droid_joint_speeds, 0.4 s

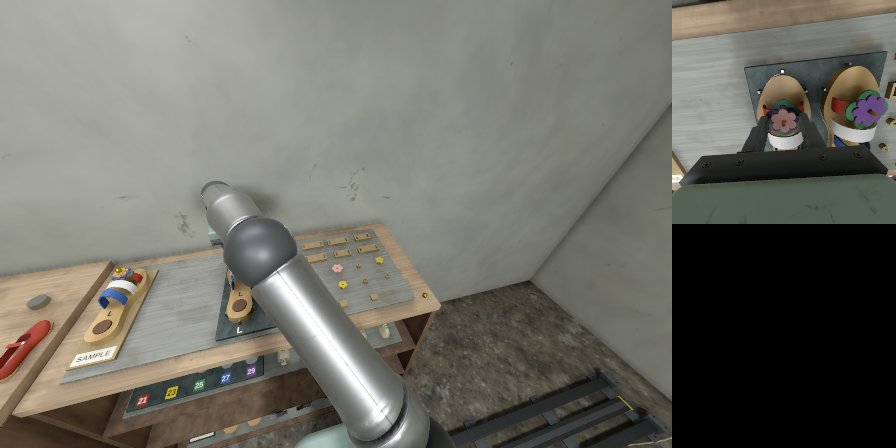R joints -40 44 -21 65 15 73 21, 598 311 102, 0 0 -100, 0 -100 0, 44. Torso joints 463. Base. Camera 17 129 624, 77 -19 -60, -24 -97 0

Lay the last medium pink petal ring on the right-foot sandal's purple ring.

[0.04, -0.16, -0.01, 0.10, -0.05, 0.06, -0.10, 0.60, 0.000, 0.000, 0.000, 0.000]
